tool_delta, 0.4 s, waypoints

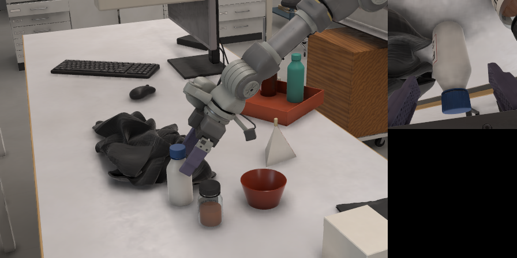R -42 561 1082, -57 82 -2, 4 1 -100, 94. Camera 674, -2 41 91, 100 5 0

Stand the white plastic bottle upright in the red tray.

R500499539499500501460
